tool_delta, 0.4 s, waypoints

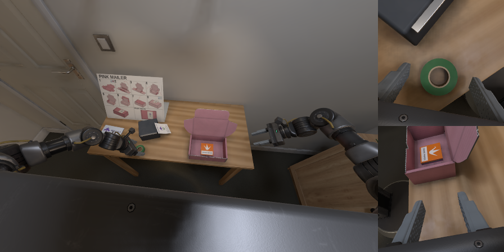R 356 635 329, -75 66 5, 8 0 100, 50. L -306 745 324, 29 93 24, 64 0 -77, 89. Base. Head 6 57. Camera 1559, 0 84 54, 100 0 0

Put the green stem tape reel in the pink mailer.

R500500500 L494500516501501500460 B500500500 E499500
